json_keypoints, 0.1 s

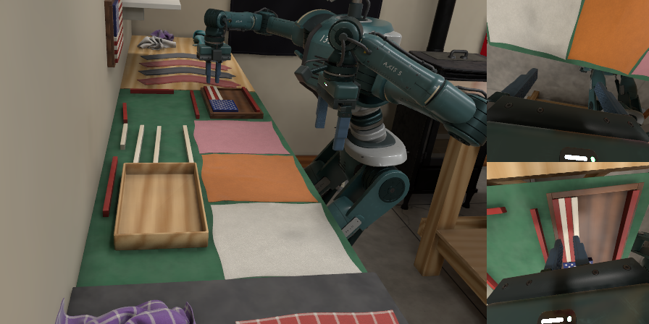R 384 -313 74, -1 0 -100, -99 -16 1, 21. L 219 420 172, 0 0 -100, 0 -100 0, 110. Base. Camera 582 1309 535, -18 -88 -43, -98 17 8
{"right": {"points": [384.7, -312.5, 194.3, 404.2, -309.3, 74.2, 364.0, -315.8, 74.4]}, "left": {"points": [218.5, 420.8, 292.2, 218.9, 355.4, 172.4, 219.0, 485.4, 172.0]}, "base": [0.0, 0.0, 0.000]}

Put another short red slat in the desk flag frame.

{"right": {"points": [406.1, -318.5, 194.8, 425.0, -312.4, 74.7, 386.3, -324.9, 74.9]}, "left": {"points": [218.6, 420.8, 292.3, 219.0, 355.3, 172.6, 219.1, 485.3, 172.1]}}
